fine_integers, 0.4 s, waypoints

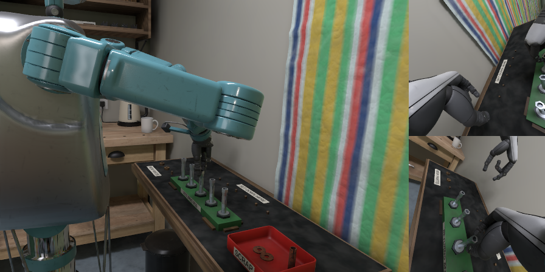R 431 9 116, 0 -1 -100, 72 69 -1, 12, tips 15 28 124, 15 65 126, 6 44 65. L 522 219 204, 0 0 -100, -86 51 0, 25, tips 15 -19 124, 15 -74 126, 6 -44 74. Base. Camera 37 -815 422, 43 88 -21, 90 -43 4
43135,932,11570,12268,28888,-223,1156,1480,2775,12411,1494,6502,12552,646,4360,6538,52243,21893,20431,15572,-27277,-24,2475,1492,-1911,12426,1525,-7414,12568,635,-4359,7402,0,0,0

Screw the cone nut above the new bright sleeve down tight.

43190,910,11621,2592,31219,-146,1156,1491,2715,12413,1494,6602,12552,644,4316,7122,52251,21899,20429,15574,-27276,-31,2408,1544,-1896,12420,1523,-7403,12565,633,-4366,7422,0,11,0
